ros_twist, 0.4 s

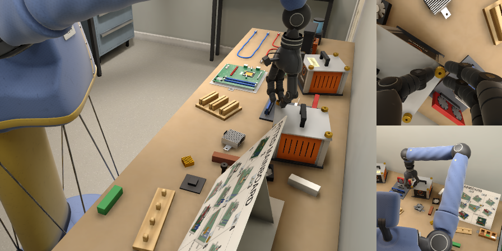R 798 -88 138, 0 0 -100, -21 98 0, 15, tips 0 -20 176, 15 18 177, -15 18 177. Base. Camera 463 -979 662, 4 82 -57, 100 -4 1

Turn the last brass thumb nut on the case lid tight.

twist: {linear: {x: 0.003, y: 0.002, z: 0.001}, angular: {x: -0.01, y: -0.01, z: 1.85}}
gripper: {position: 0.015}
thumb: {thumb_x: 0.000, thumb_y: 0.000, thumb_z: 0.000}
index: {index_x: 0.000, index_y: 0.000, index_z: 0.000}
middle: {middle_x: 0.000, middle_y: 0.000, middle_z: 0.000}
cmd_vel: {linear: {x: 0.000, y: 0.000}, angular: {z: 0.000}}
